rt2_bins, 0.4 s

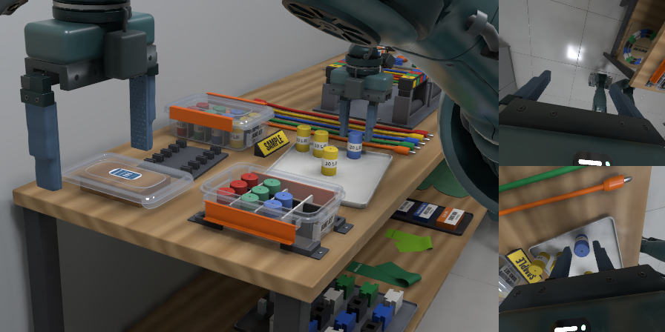R 438 -389 806, 0 1 -100, -100 -1 0, 40. L 397 380 1000, 0 0 -100, 0 -100 0, 110. Base. Camera 3 802 1213, 46 -81 -36, -86 -50 4

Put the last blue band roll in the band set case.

0 128 128 128 126 128 128 203 128 128 128 128 128 128 0 128 128 128
